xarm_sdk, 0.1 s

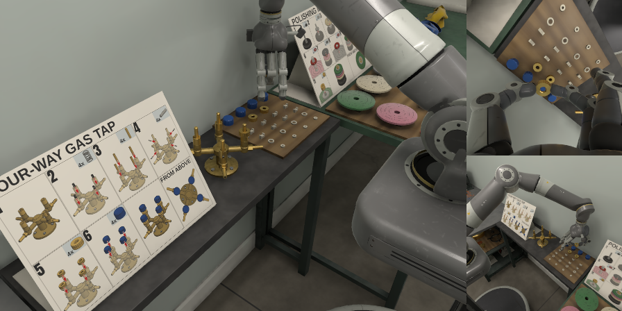R 636 -297 136, -1 2 -100, -68 73 2, 24, tips 0 -27 157, 30 95 176, 0 21 160, -30 100 174. Base. Camera 8 666 727, 49 -62 -61, -79 -62 0
arm.set_servo_cartesian([636.1, -297.2, 136.1, 179.0, 0.4, -137.3])
arm.set_gripper_position(133)
arm.move_thumb(0.0, -26.5, 157.4)
arm.move_index(30.3, 95.0, 175.7)
arm.move_middle(0.0, 20.6, 159.8)
arm.move_ring(-30.3, 100.5, 174.2)
base.move(0.0, 0.0, 0.0)

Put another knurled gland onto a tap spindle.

arm.set_servo_cartesian([632.1, -271.0, 154.5, 179.0, 0.4, -136.5])
arm.set_gripper_position(50)
arm.move_thumb(0.0, -21.8, 155.5)
arm.move_index(30.3, 94.6, 175.9)
arm.move_middle(0.0, 13.4, 156.9)
arm.move_ring(-30.3, 100.1, 174.5)
